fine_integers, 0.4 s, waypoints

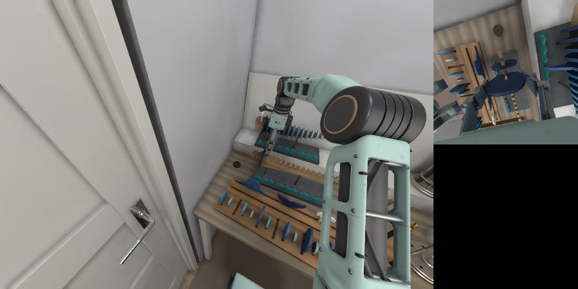R 610 186 227, 0 0 -100, 100 -1 0, 86. Base. Camera -4 173 699, 69 34 -64, 44 -90 0
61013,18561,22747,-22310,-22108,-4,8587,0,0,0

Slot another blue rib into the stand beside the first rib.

61021,18583,18359,-22259,-22055,-50,7824,-7,1,-2
